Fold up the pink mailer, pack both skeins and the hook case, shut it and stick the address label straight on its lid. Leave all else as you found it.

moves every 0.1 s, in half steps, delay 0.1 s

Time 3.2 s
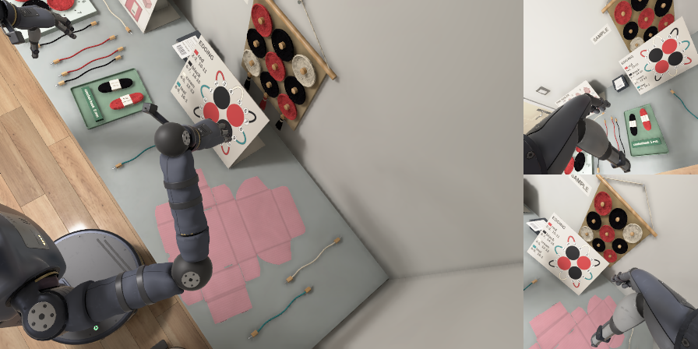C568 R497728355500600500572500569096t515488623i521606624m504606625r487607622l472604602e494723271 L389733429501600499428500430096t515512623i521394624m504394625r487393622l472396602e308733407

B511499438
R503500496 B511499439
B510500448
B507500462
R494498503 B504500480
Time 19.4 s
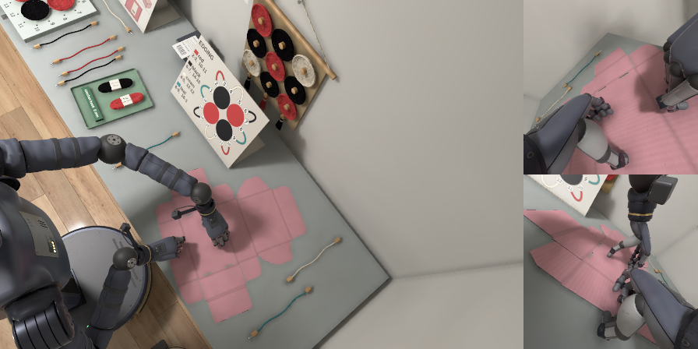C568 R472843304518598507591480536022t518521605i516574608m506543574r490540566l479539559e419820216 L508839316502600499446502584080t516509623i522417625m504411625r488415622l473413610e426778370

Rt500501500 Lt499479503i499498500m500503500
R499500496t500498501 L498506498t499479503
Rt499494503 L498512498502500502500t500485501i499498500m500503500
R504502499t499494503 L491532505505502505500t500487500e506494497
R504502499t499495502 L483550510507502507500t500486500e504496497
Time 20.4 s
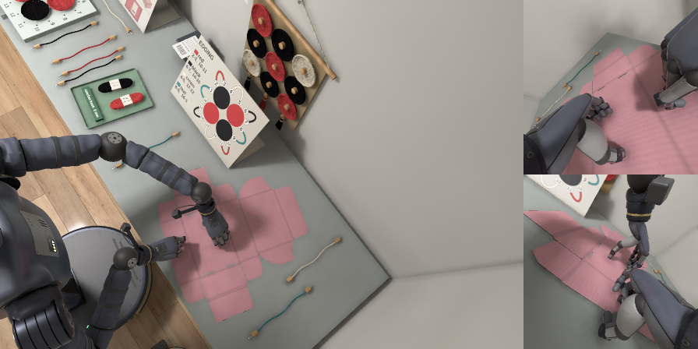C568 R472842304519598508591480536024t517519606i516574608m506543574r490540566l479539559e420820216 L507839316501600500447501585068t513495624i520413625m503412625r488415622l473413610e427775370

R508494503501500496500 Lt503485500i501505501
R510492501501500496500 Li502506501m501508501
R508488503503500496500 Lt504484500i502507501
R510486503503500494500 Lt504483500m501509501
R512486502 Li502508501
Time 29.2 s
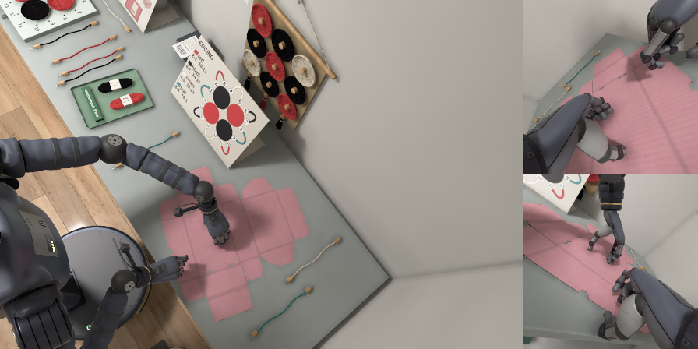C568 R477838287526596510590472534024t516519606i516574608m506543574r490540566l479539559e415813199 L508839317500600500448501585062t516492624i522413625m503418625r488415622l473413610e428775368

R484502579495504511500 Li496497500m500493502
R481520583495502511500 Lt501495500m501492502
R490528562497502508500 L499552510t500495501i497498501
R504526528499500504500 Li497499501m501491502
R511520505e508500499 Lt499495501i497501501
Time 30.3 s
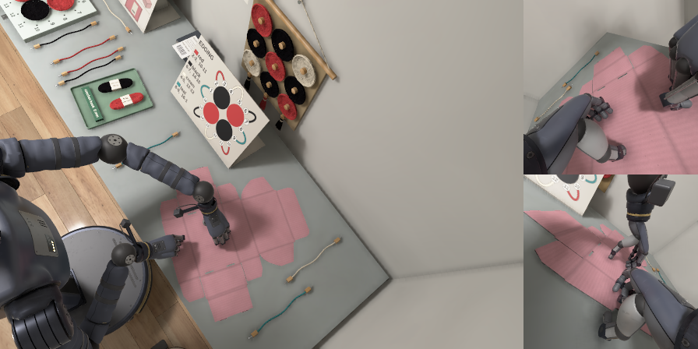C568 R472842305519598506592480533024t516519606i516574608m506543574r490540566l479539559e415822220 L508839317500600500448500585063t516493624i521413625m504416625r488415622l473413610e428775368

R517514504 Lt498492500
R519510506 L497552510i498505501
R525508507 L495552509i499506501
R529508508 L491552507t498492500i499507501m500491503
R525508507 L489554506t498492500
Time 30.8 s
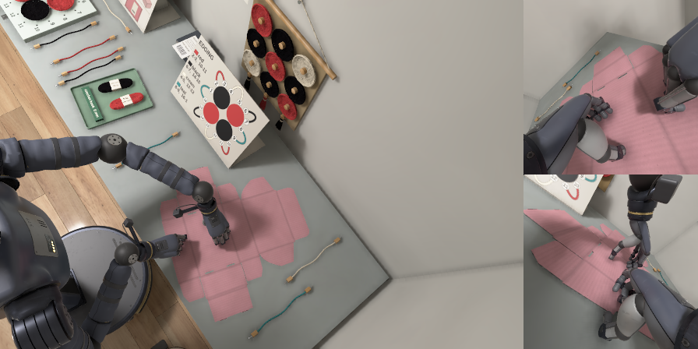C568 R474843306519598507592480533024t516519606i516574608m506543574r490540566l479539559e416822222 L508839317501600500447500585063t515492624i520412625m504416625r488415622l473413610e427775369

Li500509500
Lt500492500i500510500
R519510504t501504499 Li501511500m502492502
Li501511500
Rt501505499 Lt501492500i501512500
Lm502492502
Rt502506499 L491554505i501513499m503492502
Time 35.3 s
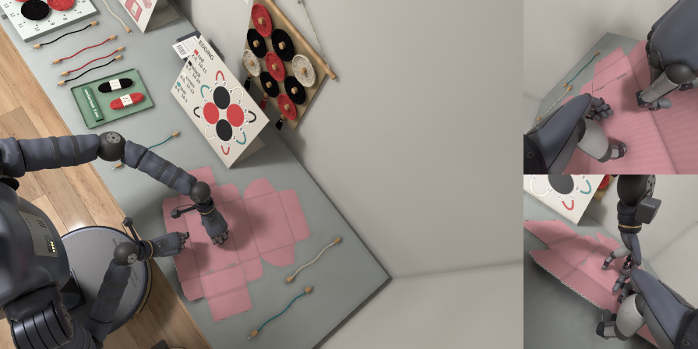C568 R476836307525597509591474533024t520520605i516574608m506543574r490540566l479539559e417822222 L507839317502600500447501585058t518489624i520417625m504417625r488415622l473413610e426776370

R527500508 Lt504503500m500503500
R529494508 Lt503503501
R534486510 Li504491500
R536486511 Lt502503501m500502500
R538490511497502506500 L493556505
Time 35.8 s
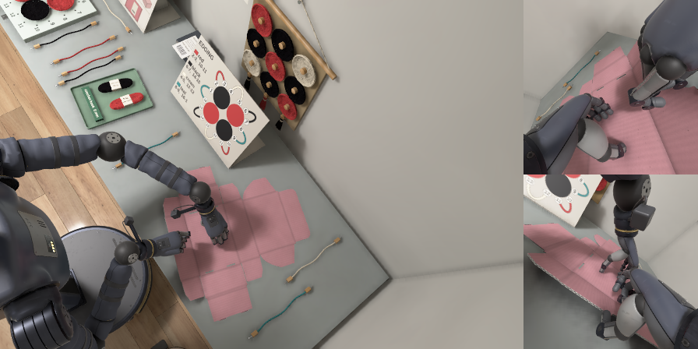C568 R478832307525596509591473533025t520519606i516574608m506543574r490540566l479539559e419823225 L507839317502600501446500584058t518489625i521416625m504417625r488415622l473413610e427775370

R540496513492502519500e544504543 L495556507t502504500
R542502515490502528500e561500548 L499556506t501504500
R542506513488502532500t501503499e563494548 L501556508t501505500m500501500
R524510499491502523500t501502499 L501556510t500504501m500500501
R497518478 L503556510t499504501m500499501
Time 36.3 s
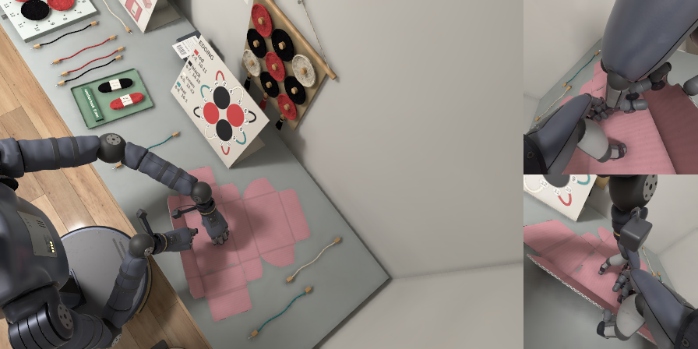C568 R482829309505600502594494533023t520521605i516574608m506543574r490540566l479539559e430822234 L507839317501600500447500585059t519491624i522416625m504418625r488415622l473413610e427776369

R480528452502502488500t500501500 Lt497503500
R477534430513504460500t498498502 Lt495503500m499497501
R486538427515504460500t497497502 Lt493502500i500490501m499495502
R502538437t497497502 Lt492502500i500489501
R513530460 Lt492502500i499489501m499494502
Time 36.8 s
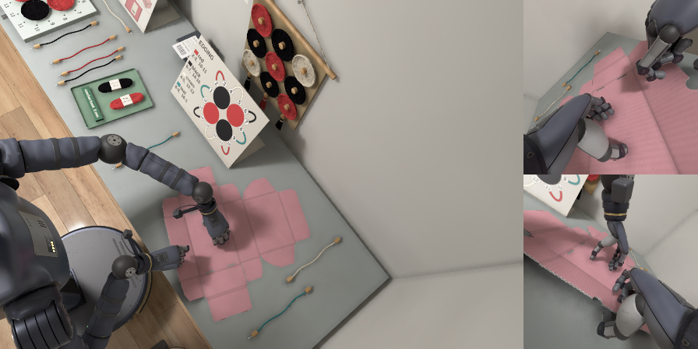C568 R477836294526596508592473530023t518520606i516574608m506543574r490540566l479539559e417819212 L507839317500600500447500585059t520492625i523418625m504419625r488415622l473413610e427775368

R514518484t499499500e503488473 L500556512t491502499m499493501
L499556510t490501499i498488500
R508506501 Lm499492501
R508506501 Lt492500500
R516514498 Lt492500500i498488499m500493501
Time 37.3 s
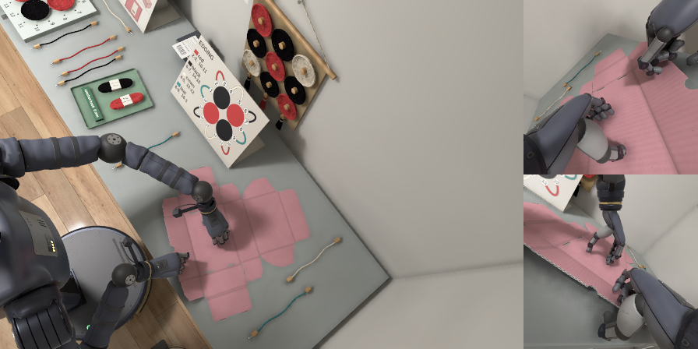C568 R477838290526596508592473529025t517519606i516574608m506543574r490540566l479539559e416816204 L507839317500600499447501585061t516492624i522417626m503417625r488415622l473413610e427776369

R529526492 Li498488499
R541524492 Li497488499
R550512499500500500500 Li497488499
R547496504 Lt492500499
R537482505 Lt492499499
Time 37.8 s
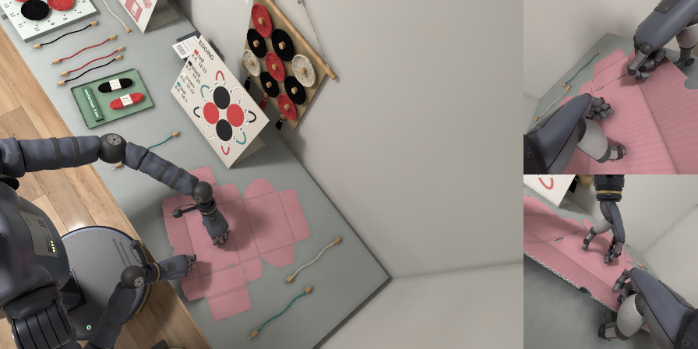C568 R484841289526596508591472529025t517519606i516574608m506543574r490540566l479539559e419815203 L507839317500600500447500585061t516492624i521416625m503416625r488415622l473413610e427775369

R533472506 Li497488500
R535466507 L501554510m501493502
R542466511t500501500 Lt492498500
R550470513e547502522
R557478517t500502499
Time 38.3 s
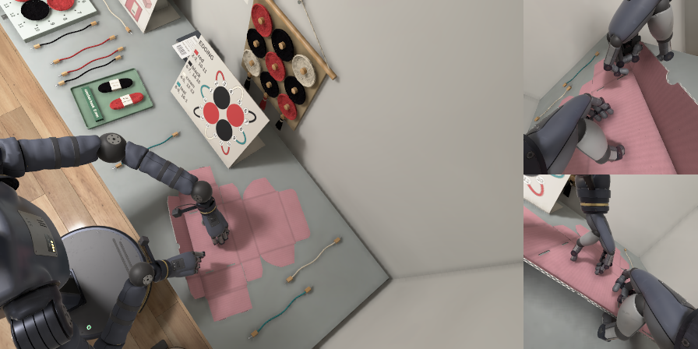C568 R493831291526596508591472530026t517518607i516574608m506543574r490540566l479539559e429816208 L507839317501600499447501585062t514491624i521415626m503415625r488415622l473413610e427776369

R563486518 Lm502495501
R563496518 Li497490499
R559506516t500503498 Lt494499500
R554512515 Lm501496502
R548516514 Lt494498500
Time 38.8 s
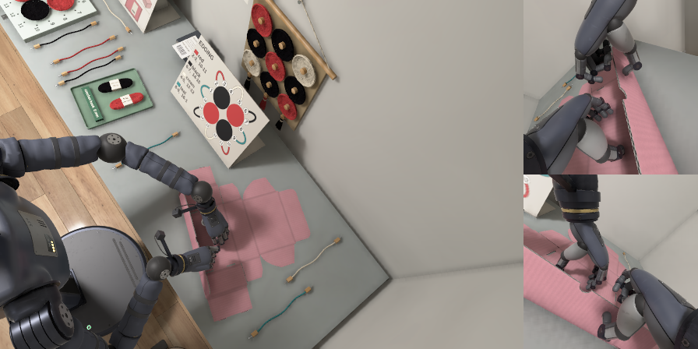C568 R504828295526596508591472530025t517518607i516574608m506543574r490540566l479539559e437816214 L507839317500600500447500585062t514491624i521415625m504414625r488415622l473413610e427776369

R524498497t499503499 Lm501496502
R490466473 Li499493500
R483442452e506480457 Lt494496500i500498500
R500434441t499501500 Lt494495500i500499500
R532448435t500499501 Li500501500m499495503
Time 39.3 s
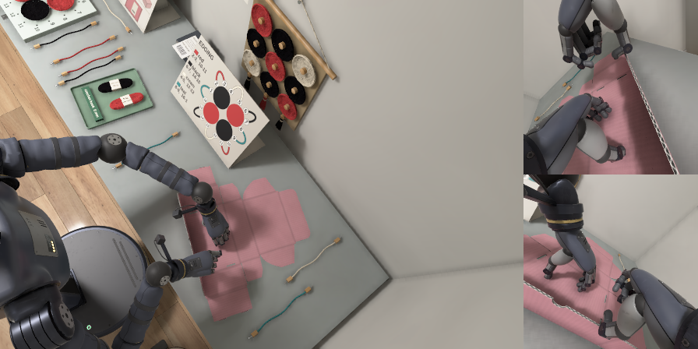C568 R504819288527596509591472529022t517521605i516574608m506543574r490540566l479539559e440814211 L507839317501600500447500585066t515493624i519408625m505416625r488415622l473413610e427775369

R557472432t500498501 Lt494494500i501502500
R573486430 Li501504500
R577490429 Lt494493500i501505501
R569492440 Lt494492500i502506501m498493503
R555494456 Li502507501
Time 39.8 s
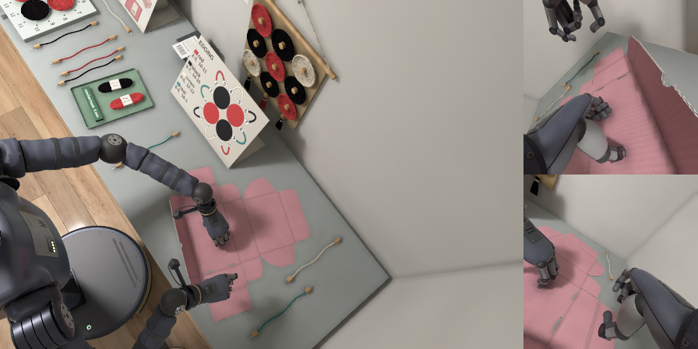C568 R518810269526596508592472529024t517520606i516574608m506543574r490540566l479539559e444804196 L508839316501600500447500585066t515494625i519410625m505417625r488415622l473413610e427775368

R539500473 Lt495490500i502508501m498492503
Li503509500
Lt495489499i503510500m497491503
Lt495488499i503511500
Li502511500
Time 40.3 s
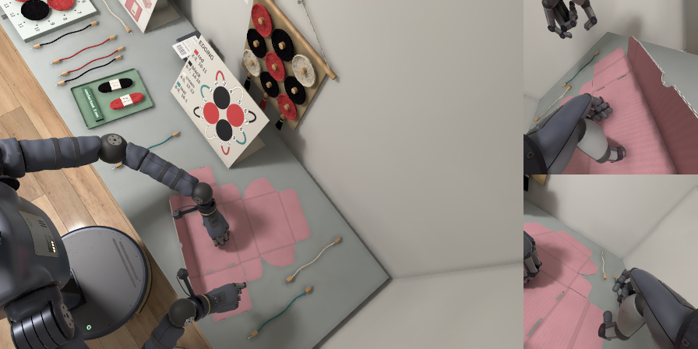C568 R523809264526596508591472529024t517520606i516574608m506543574r490540566l479539559e445800192 L508839316501600500447500585065t514494624i521412625m505417625r488415622l473413610e427775369

Lt496487499m497490503
Li502511500
R510510503 Lt496487499m497490503
Lt497487500i501511501
Lm496489504
Lt498487500i500511501m496489503
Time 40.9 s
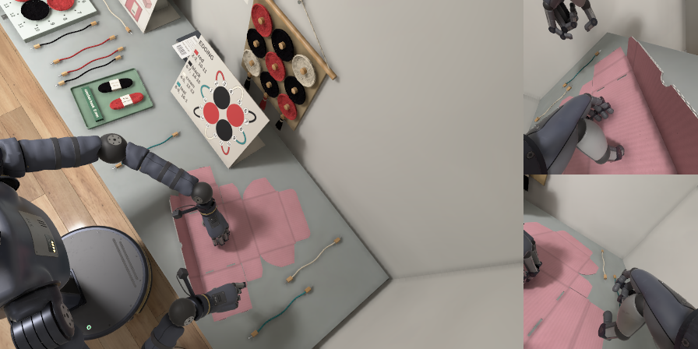C568 R523809264526596508591472529024t517520606i516574608m506543574r490540566l479539559e445800192 L508839316501600500447501585061t513491624i522414625m505417625r488415622l473413610e427776369

Lt499488500i500511500m496489503
Ri500501500
Rt512507503i499511505m500500508r500500502l500500501
Rt536525502i501534508m498514534r499502521l501499507 Lt500488499i499511499m497489502
Rt549545491i503551500m497559550r496532550l496509531 Lm497488502
Rt539559475i507551488m498602523r493584542l486547543 Lt501488499i499511499m498488502
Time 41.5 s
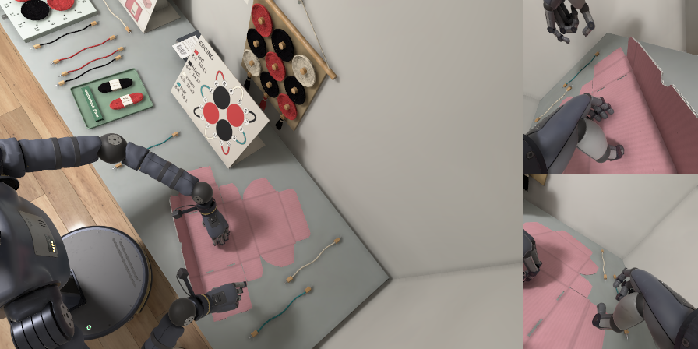C568 R523809264526596508591472529027t551541610i517607616m504558611r489542591l480538570e445800192 L507839316501600500447501585060t513491624i522417625m503416625r488415622l473413610e427776369

Rt509560465i508531487m500590496r493600508l479578521
Rt490543473i508514490m502550480r496568486l483570497 Li499509500
Rt487522486i505508492r500525485l493539483 Lt502489500
Rt493508494m500508493r500507494l501510492
R516514500500494502500t495503500m500505494r500505495l502506494 L500546512505498505500i499510500m500500502r500505500l500504500
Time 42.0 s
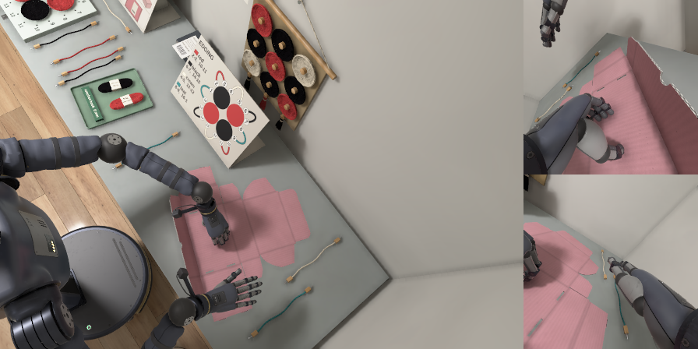C568 R523809264526596508591472529028t560602574i526642599m505649607r483639603l458618590e445800192 L507839316501600500448501585059t513490624i522417625m503415625r488415622l473413610e427776369

R532542496502472500500r500505496 L500506512504492503500t502486500i499513500m500511501r500512500l500511500
R546568494504452497500r500503497 L499464510502484500500t502488500i499511500m500512500r500512500e492474543
R545572492506444497500m500499500 L499424504499480494500t501497500i500504500m500513499r500505500l500508499e491456554
R537562489505446495500m500499500 L494402497497482490500t500502500m501503499r500503500
R531552488505454495500m500504495 L481424490494478489500t501488498i500508499m501504499e482476545
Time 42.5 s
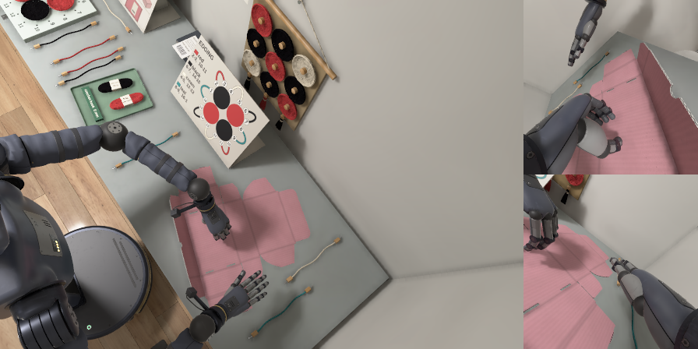C568 R532823263522596519575471559028t556604575i527644597m504649607r483645598l460623585e446792184 L508828318504600500438503579036t515479624i521429625m504427626r488426622l473425609e425771377

R533548488505462495500 L471454482492472487500t500499500i501500500m500502500e471506540
R535546487504468497500 L469468478492468485500t501491498i500505499m500504499e468516535
R535548489504466497500 L462476473489464481500t499505501i500496500m500500501
R533552492505460495500m500499500e518572572 L449486464485460480500m500499500
R531552494505456495500e528570587 L442494459485458478500
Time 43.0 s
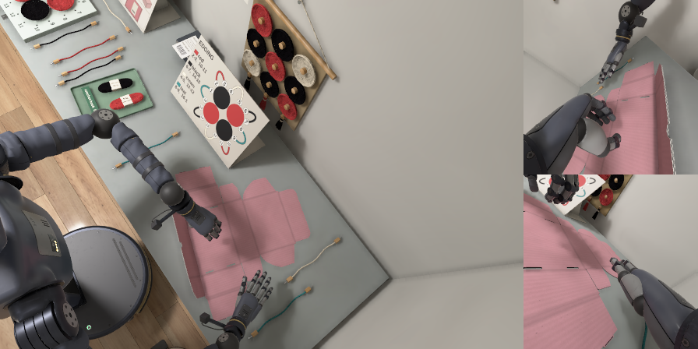C568 R542838260515594531546466582028t556604575i527644597m504650606r483645597l460623585e456789189 L498816311522597494418521554031t515475624i521430625m504429625r488428622l473426609e416775388

R528548496503460496500m500503496 L440498456484452474500
R524538497502470498500 L437502452482446472500t500501500
R512522496502484498500m500506493 L442518443484444472500
R504506497500494498500 L452538440488446473500
L479562448495456480500e467574402
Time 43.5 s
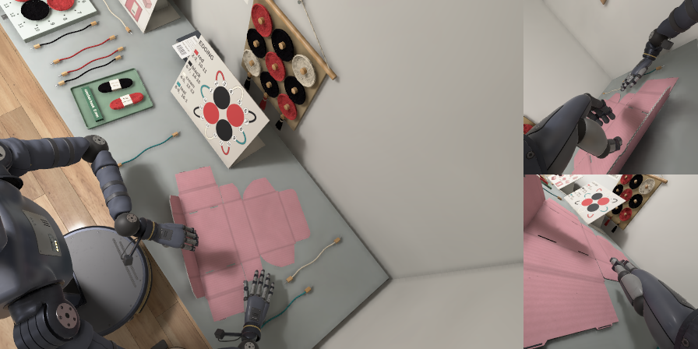C568 R546845260509593536524462589028t556604575i527644597m504650606r483645597l460623585e464795203 L483819297547588498412548506035t515478624i521429625m504428625r488428622l473426609e402804371

Rm500499500 L507582465500468488500e483544418
L524578483501478494500e494524442
Rm500503496 L526558497502486498500
Rm500506493 L516530502
hold
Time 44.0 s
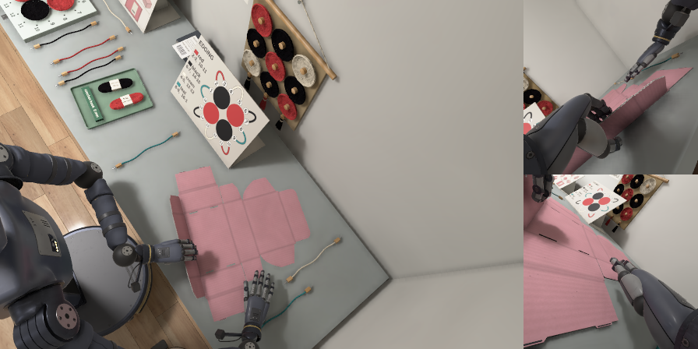C568 R546846260509593536524463590027t556604575i527644597m504648608r483645597l460623585e464795203 L487835293552585508416553490035t515478624i521429625m504428625r488428622l473426609e400811358

hold
hold
Rm500499500
hold
R498500500m500499500
R496498499m500505493
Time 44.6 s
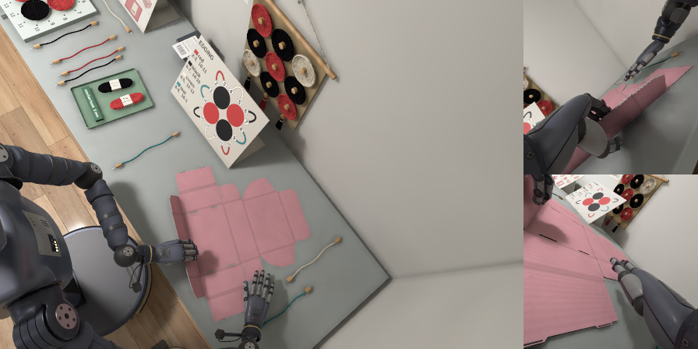C568 R546845260509593536524463590027t556604575i527644597m504648609r483645597l460623585e464795203 L488835293552585508416553490035t515478624i521429625m504428625r488428622l473426609e400811357

R494494499
R492494499
hold
hold
hold
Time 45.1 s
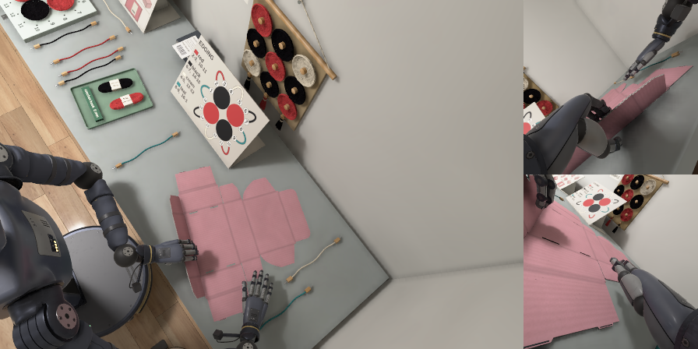C568 R545845259509593536524463590028t556604575i527644597m504650606r483645597l460623585e463795201 L488835293552585508416553491035t515478624i521429625m504428625r488428622l473426609e400811357

Rm500499500 Lt500495500i500504500m500505500r500505500l500505500
Rm500503496
Rm500504495 L500500500t500495500i500504500m500505500r500505500l500505500
Lt500496500i500504500m500505500r500505500l500505500
Lt500496500i500504500m500505500r500505500l500505500
Lt500496500i500504500m500505500r500505500l500505500
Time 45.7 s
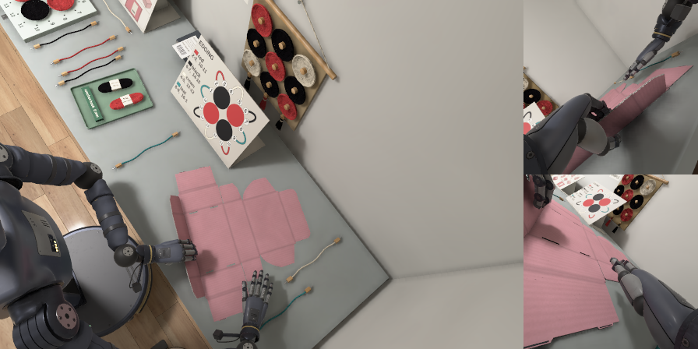C568 R545845259509593536524463590028t556604575i527644597m504650606r483645597l460623585e463795201 L488835293552585508416553491024t515472624i521434625m504434625r488434622l472432609e400811357

Lt500496500i500504500m500505500r500505500l500504500
Rm500499500 Lt500496500i500504500m500505500r500505500l500504500
Rm500503496 Lt500496500i500504500m500505500r500505500l500504500
Lt500496500i500504500m500505500r500505500l500504500
Lt500496500i500504500m500505500r500505500l500504500
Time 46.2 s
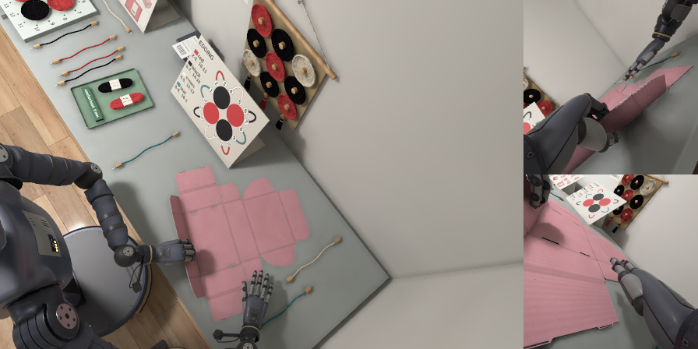C568 R545845259509593536524463590028t556604575i527644597m504649608r483645597l460623585e463795201 L488835293552585508416553491009t515466624i521440625m504443625r488443622l472440609e400811357

Lt500495500i500505500m500505500r500506500l500504500
Lt500495500i500505500m500505500l500505500
Lt500495500i500505500m500500499
Lt500492497i500504498m500502498r500503500l500505500
Lt502480491i499510495m500506496
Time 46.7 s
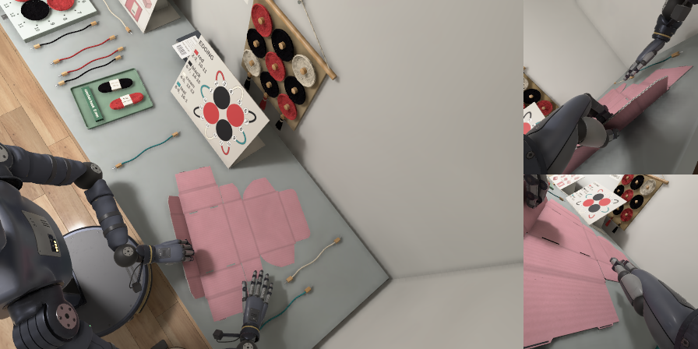C568 R545845259509593536524463590028t556604575i527644597m504650606r483645597l460623585e463795201 L488835293552585508416553491000t515461625i521445626m504447625r488449622l472447609e400811357

Lt504469484i499516492m501509496
Lt504469483i499517492m501509496r501505497
Lt503470484m501509496r501506497
hold
L485492506r501504498
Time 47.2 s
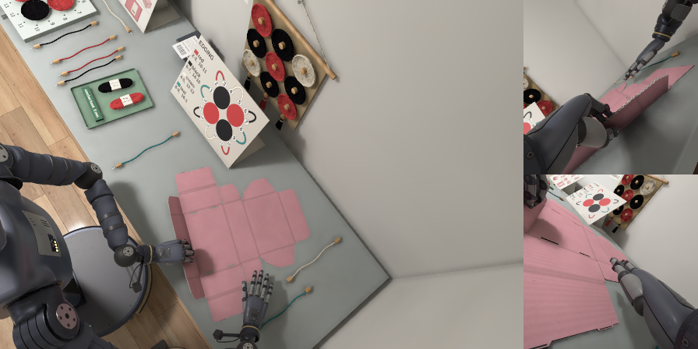C568 R545845259509593536524463590028t556604575i527644597m504650606r483645597l460623585e463795201 L488835293552585508416553490000t518460624i526446625m504449624r488452621l472450609e400811357

L460476517498500498500t500469484
L439466528497500496500
L426466532497502494500e456506548
L435456529493502495500i492516492e464500547
L459436522489502495500e482494535
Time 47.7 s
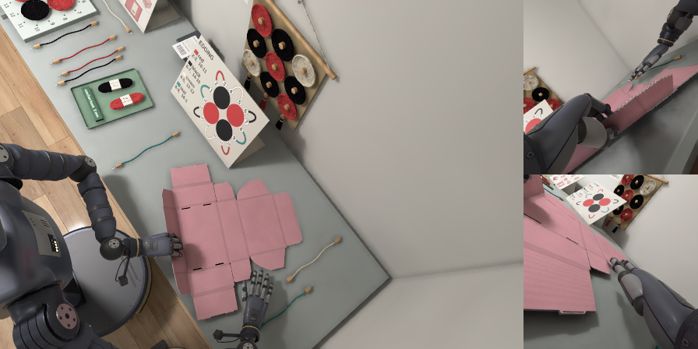C568 R545845259509593536524463590028t556604575i527644597m504650606r483645597l460623585e463795201 L474828299555584505417555490000t518460624i527447625m504449625r488451622l472450609e391812367

L480418515485502496500e499490524
L489412512484504498500i491517491r501506497e509488519
L493420509486504498500e512488513
L493438507488502498500e511490509
L497462504i498517492
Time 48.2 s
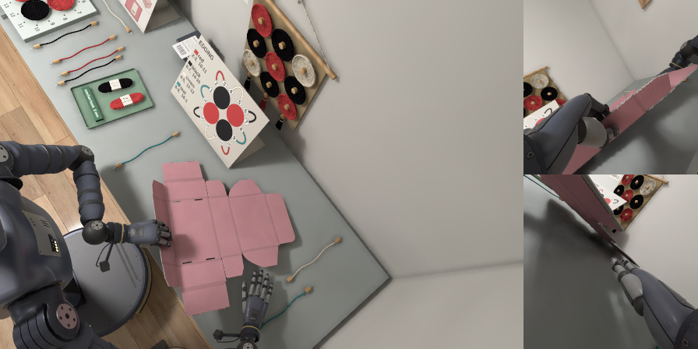C568 R545845259509593536524463590028t556604575i527644597m504650606r483645597l460623585e463795201 L469808302557582493418555485000t517459624i521446625m504449625r488451622l472450609e392810372

L498484502498500500500
L500496500498500500500
Lt500471485r500502499
hold
R504504518502500500500
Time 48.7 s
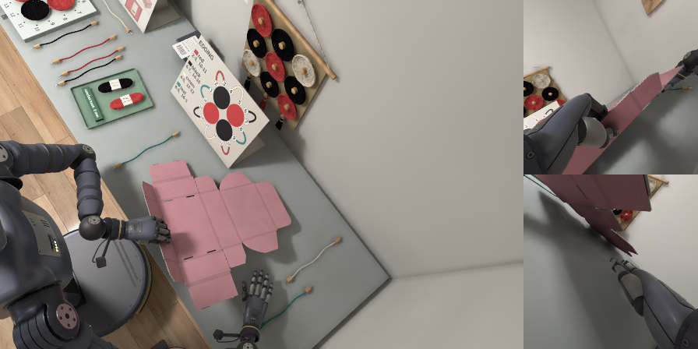C568 R545845259509593536524463590028t556604575i527644597m504650606r483645597l460623585e463795201 L469803302557581490418555484000t517458623i520445625m504449625r488453621l472450609e393809373

R511514551506498499500
R516520577508498499500
R517520584508498497500
R517516582506498497500
R517510582506498497500
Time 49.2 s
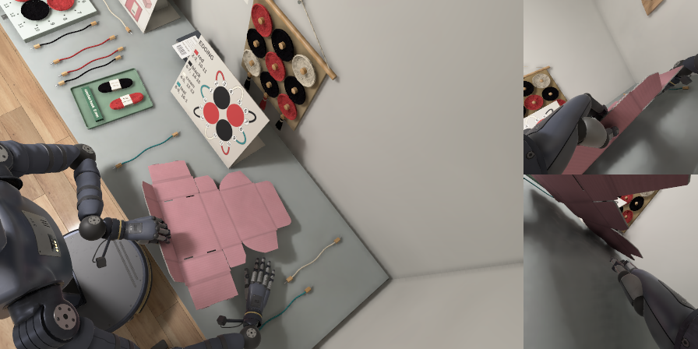C568 R548848274510591541523458588028t556604575i527644597m504650606r483645597l460623585e467798213 L469804302557582490418555483000t517458623i520445625m504449625r488453621l472450609e393809373

R519506582506500497500
R519504584506500499500
R519504584504500499500 L502518500503500504500t499471485
R521504584504500497500 L504548497507500509500
R515502565 L505570495512502513500
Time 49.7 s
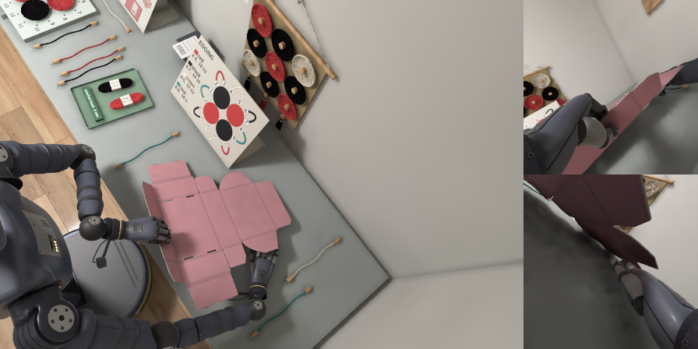C568 R553850297510588545522453586028t556604575i527644597m504650606r483645597l460623585e474797233 L469805302556582491418555484000t517458623i520445625m504449625r488453621l472450609e392809372

R506500531 L505576493512502515500e497504496
L505578493512502515500e501502494
R500498498 L505576493512502515500e501504490
L503570496512500515500e502504488
L504554497510500511500
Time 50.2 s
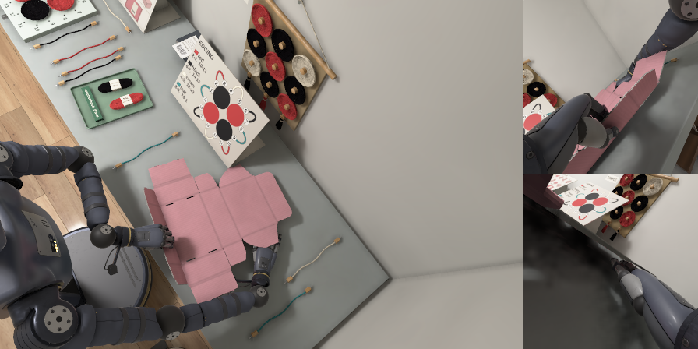C568 R555851305511588546521452585028t556604575i527644597m504650606r483645597l460623585e477794241 L470826301545589500411545491000t516458623i519445625m504449625r488454620l472450609e391811371

L502536500507500507500
L500516502503500504500t499471485i500519491r500501500
hold
hold
Lt497470484r500499500
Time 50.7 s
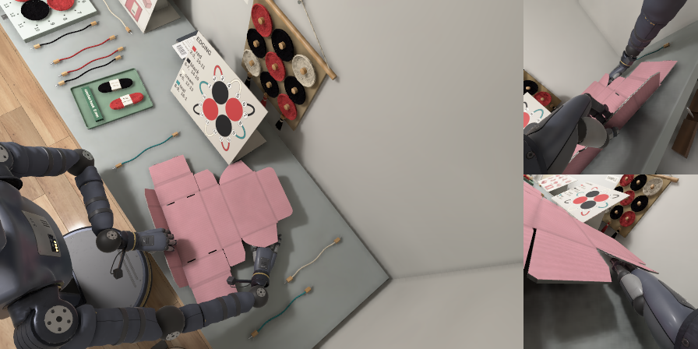C568 R555851305511588546521452585028t556604575i527644597m504650606r483645597l460623585e477794241 L471834301540591505409541492000t517459624i523445625m504450624r488454620l472450609e391811369

hold
R500500500500500500500 Lt497477489i496515493m500504498
Lt498492497i498505498m500502499r500501500
Lt500501500i500499500m500499500r500501500l500499500
Lt500502500i501497500m500498500r500499500l500497500
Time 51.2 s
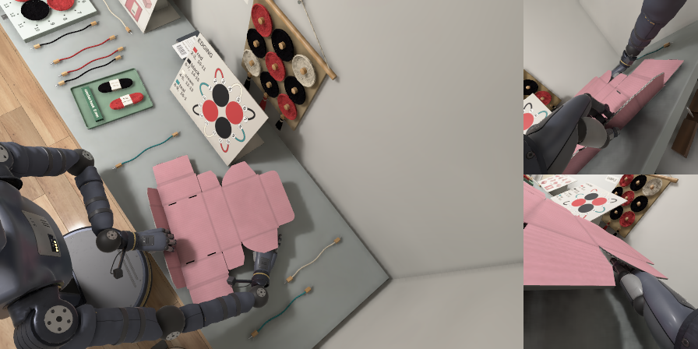C568 R555851305511588547521452585028t556604575i527644597m504650606r483645597l460623585e477794241 L470834301540592505409540492000t518460624i524446625m504450624r488453621l472450609e391811369

Lt500502500i501496500m500497500r500497500l500496500
Lt500503500i501495500m500496500r500495500l500495500
Lt498512500i499488501m500486501r500484501l500488500
Lt498515500i498487501m500486501r500480501l500483501
Lt498511500i497490500m500485501r500485500l500487500
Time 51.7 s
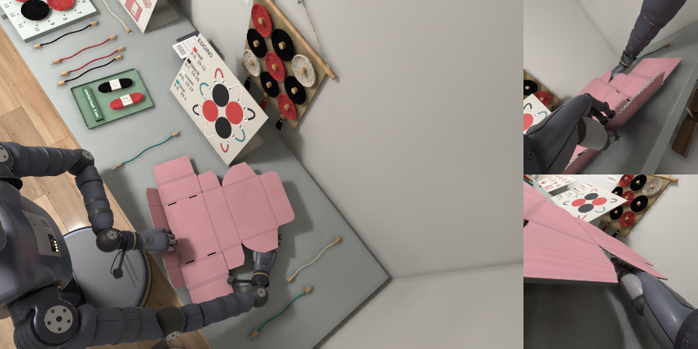C568 R555851305511588547521452585028t556604575i527644597m504650606r483645597l460623585e477794241 L471834301540592504409540493011t518466624i525439625m504443625r488447621l472443609e391811369

Lt498505500m500492500r500489500l500490500
Li498499500
hold
Li499500500
hold
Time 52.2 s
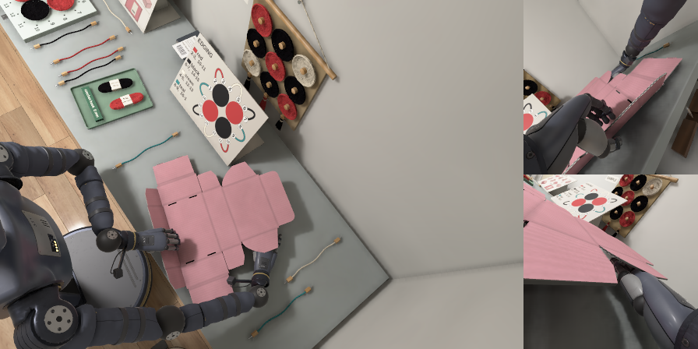C568 R555851305511588547521452585028t556604575i527644597m504650606r483645597l460623585e477794241 L471834301540592504409540493034t515478624i521429626m504429625r488428621l472426609e391811369

L498496498l501500500
L490478499
L480456499
L471434498e512494500
L470424502500504498500e515488510
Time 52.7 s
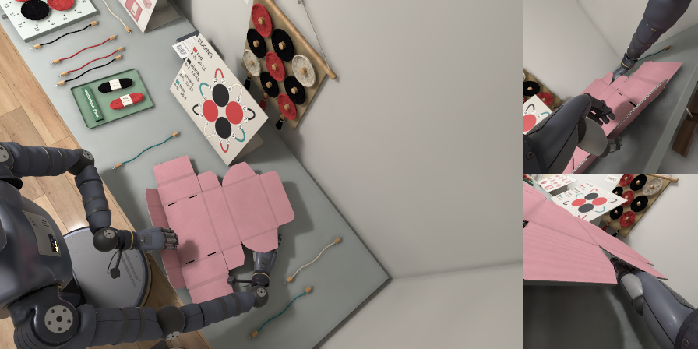C568 R555851305511588547521452585028t556604575i527644597m504650606r483645597l460623585e477794241 L467827301540592504409540493034t515478624i521429625m504429625r488428621l473426609e392811369

L492434531501526490500
L517452564499548480500
L526474575495558476500
L525494569491560481500
L524510561492560485500e453408603
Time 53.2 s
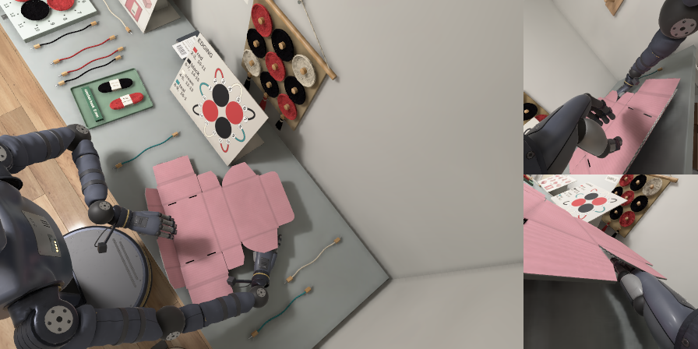C568 R555851305511588547521452585028t556604575i527644597m504650606r483645597l460623585e477794241 L469814311550586490416551518034t515478624i521429625m504429625r488428621l473426609e387799391

L526520555490558485500e474410576
L526532555490558487500
L526546555490558487500
L520566544491544491500
L506590517496522497500
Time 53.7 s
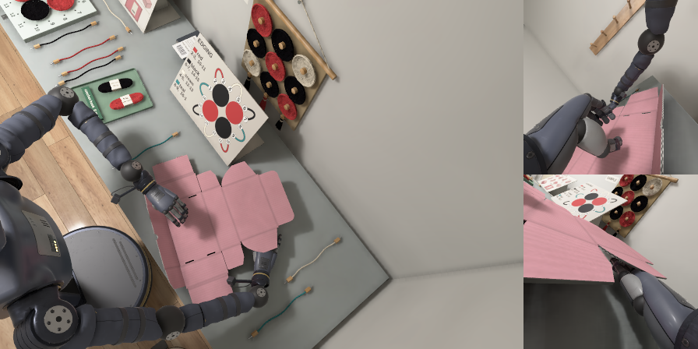C568 R555851305511588547521452585028t556604575i527644597m504650606r483645597l460623585e477794241 L475820324547577456444564553034t515478624i521429625m504429625r488428621l473426609e383778409

L498594498
L497576496
L498550500
L498534500t499511502
Lt499519504
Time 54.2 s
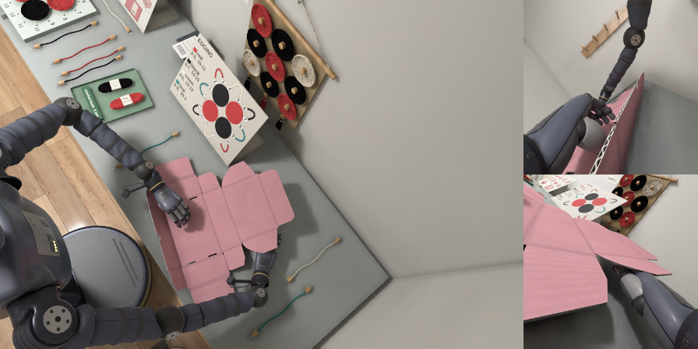C568 R555850305511588547521452585028t556604575i527644597m504650606r483645597l460623585e477794241 L476838327544575450451567556019t516462620i521429625m504429625r488428621l473426609e384787403

R504502499 L503520496t499523505
L503520496t499527505
Lt499530505
R504500497 Lt499533505
R512494486504492481500 L502524498t499535504
